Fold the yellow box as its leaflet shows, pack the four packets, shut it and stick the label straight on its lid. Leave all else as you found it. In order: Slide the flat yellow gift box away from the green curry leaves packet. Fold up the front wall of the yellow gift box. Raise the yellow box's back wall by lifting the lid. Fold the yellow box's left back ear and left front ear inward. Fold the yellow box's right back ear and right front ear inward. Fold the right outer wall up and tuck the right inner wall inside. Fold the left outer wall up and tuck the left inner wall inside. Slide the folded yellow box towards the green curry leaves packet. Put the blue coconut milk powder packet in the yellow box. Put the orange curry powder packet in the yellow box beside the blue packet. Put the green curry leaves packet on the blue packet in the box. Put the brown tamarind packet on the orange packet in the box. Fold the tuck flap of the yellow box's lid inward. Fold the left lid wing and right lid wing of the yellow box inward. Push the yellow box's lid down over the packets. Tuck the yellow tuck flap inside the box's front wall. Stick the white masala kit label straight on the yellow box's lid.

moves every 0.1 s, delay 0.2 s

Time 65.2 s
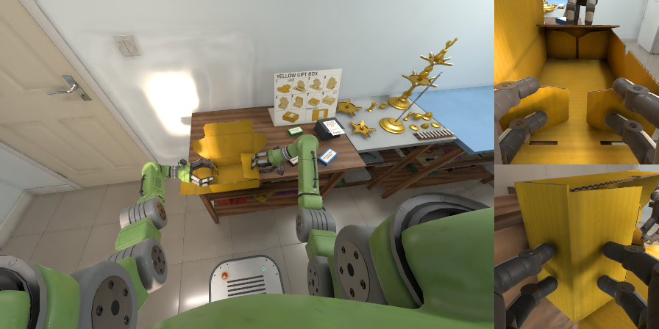C555 R511665362434575506425434492046t518472647i518534647m482529646r482472646e548626282 L456667357597522512512501401067t519541647i518457646m482463646r482537646e425620288 E492555

R494513499503500478500i500495500m500498500
R494512499503500476500i500494500m500497500
R494512499503500475500i500493499
R495512499503500475500i500493499m500496500
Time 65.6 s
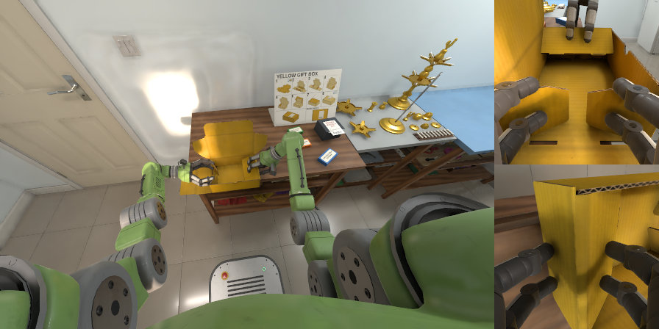C554 R510670362459591509409460490045t518472647i518533648m482530646r482472646e543626281 L456667357597522512512501401067t519541647i518457646m482463646r482537646e425620288 E492555

R496511499503500477500i500494499
R498507499502500486500i500495499
hold
Rt500501499m500500501
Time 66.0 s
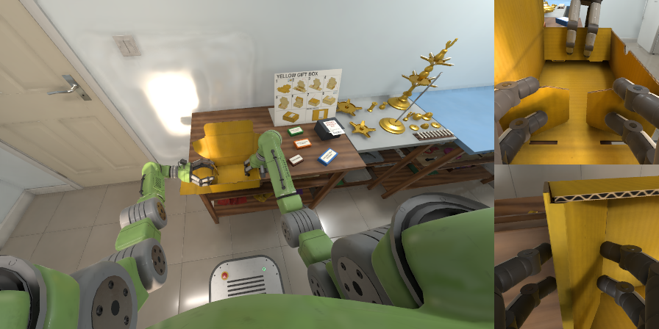C554 R509673362486598512401488489041t518472647i518528647m482527646r482472646e538626282 L456667357597522511512501401067t519541647i518457646m482463646r482537646e425620288 E492555

Rm500501500
R502501500i500498500m500497500r500503500
R504501501t500499500i500499500m500494500r500505500
R507501501i500499500m500495500
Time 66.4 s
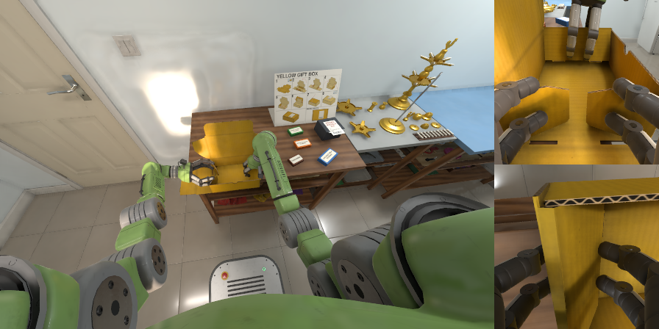C555 R509674362488599512401489489040t518472646i518527647m482527647r482472647e537626281 L456667357597522511511501401067t519541647i518457646m482463646r482537646e425619288 E492555

R509501501i500499500m500500499r500505500
R509501501i500499500m500500499r500505500
R506501501i500499500r500505500
Rr500505500
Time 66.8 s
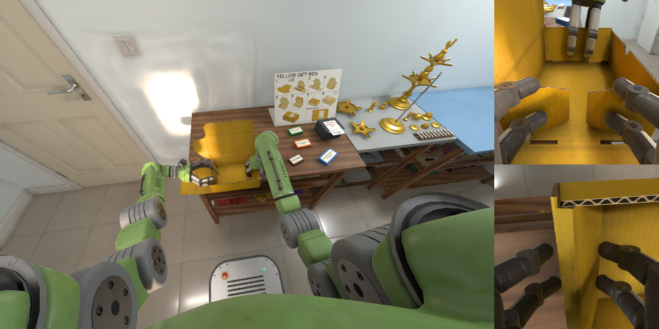C555 R512674362488599512401489489042t518471646i518529647m482528647r482479647e539627281 L456667357597522511511501401067t519541647i518457646m482463646r482537646e425619288 E492555

Rm500499499r500505500
Rr500505500
Rm500499500r500505500
Ri500498499m500499500r500505500
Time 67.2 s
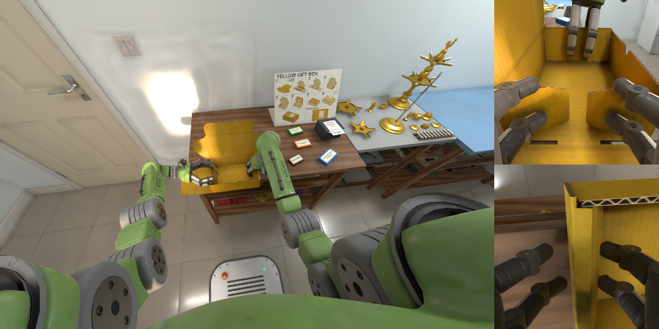C555 R512674362488599512401489489042t518471646i518529647m482528647r482485647e539627281 L456667357597522511511501401067t519541647i518457646m482463646r482537646e425620288 E492555

Rm500499500r500505500
Ri500499500m500499500r500502500
Rt500508498i500486496m500487496r500512494
Rt500517495i500473491m500473491r500524487
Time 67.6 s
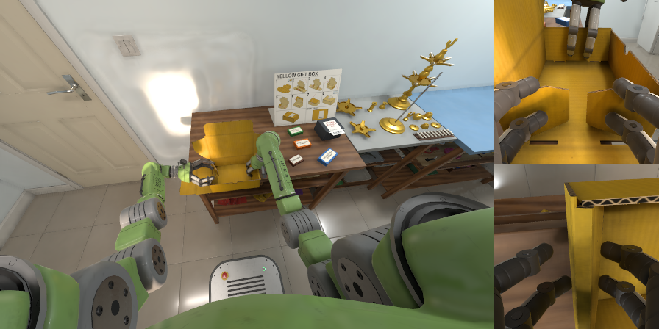C555 R512674362488599512401489489043t518471646i518530647m482529647r482488647e539627281 L456667357597522511512501401067t519541647i518457646m482463646r482537646e425620288 E492555

Rt500523492i500465485m500466485r500532480
R499499500500500500500t500516494i500475489m500475489r500529482
Rt500511496i500479490m500478490r500532482
Rt500507498m500478490
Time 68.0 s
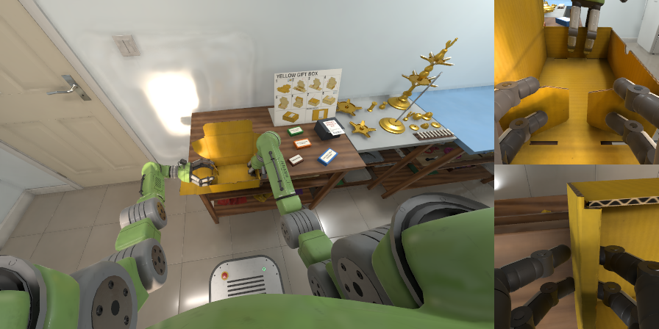C555 R513675362488599512401490490005t518491640i518511642m482512642r482493644e538627281 L456667357597522512512501401068t519541647i518457646m482463646r482538646e425619287 E492555

Rr500532481 L503509496
R499499500500499499500t500505498i500483492m500481491r500529483
R498499500501499494500t500501499i500488495m500487494r500524487
R497500500501499489500t500498500i500492497m500491496r500520490
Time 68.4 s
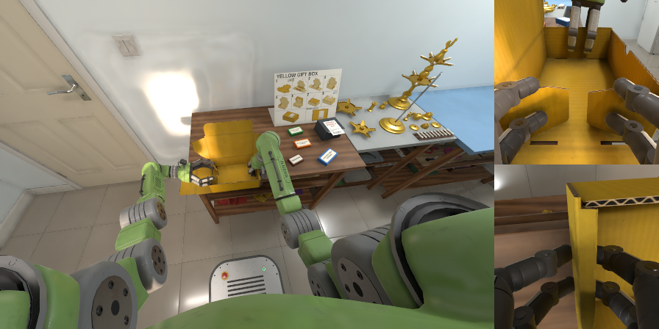C555 R513675362489599512401491490005t518491642i518511642m482512643r482493645e538627281 L456667357597522512512501401068t519541647i518457646m482463646r482538646e425619287 E492555

R497501500501499486500t500497502i500495499m500494498r500517493
R497501500501499486500t500496502i500497499m500497499r500516493
R497502500501499490500t500496502i500499500m500498500r500514494
Rt500497501i500500501m500499500r500513494
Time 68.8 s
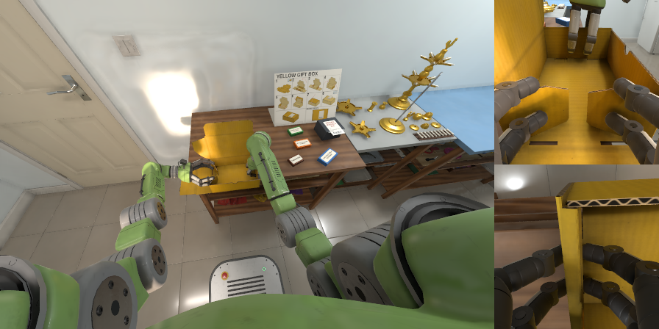C555 R512675362509599514401511490009t518486643i518511643m482512643r482491647e534626282 L456667357597522512512501401068t519541647i518457646m482463646r482537646e425620288 E492555

Rt500497501i500501501m500500501r500513495
Rm500501500r500512495
Rm500501500r500511495
Rt500499500i500501500r500511496
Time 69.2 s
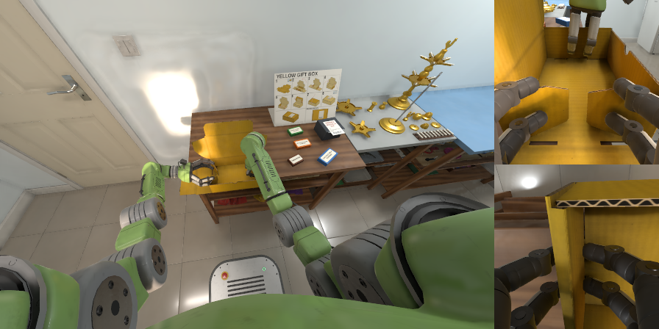C554 R512675362511598514401513489014t518483645i518513644m482513644r482491647e533626283 L456667357597522512512501401068t519541647i518457646m482463646r482537646e425620288 E492555

hold
Rt500499500m500501500r500510496
R499501500t500496501i500504501m500504501r500502498
R499500500t500490502i500511502m500512502r500488500
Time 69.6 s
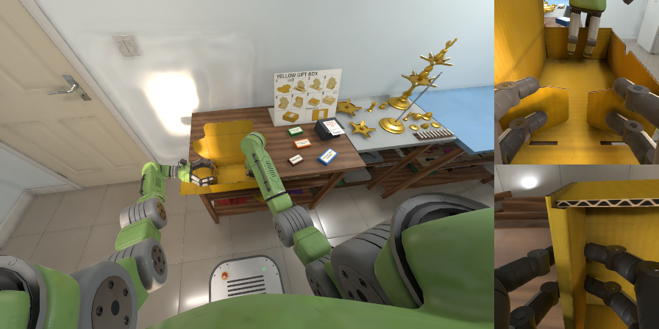C554 R512675362511598515401513489017t518482645i518515644m482515644r482491647e533626283 L456667357597522512512501401068t519541647i518457646m482463646r482537646e425620288 E492555

R499499500t500487502i500516502m500516503r500479500
R500499500500500500500i500514501m500513502r500478500
R501499500i500510500r500486499
R501497500i500506500r500494500
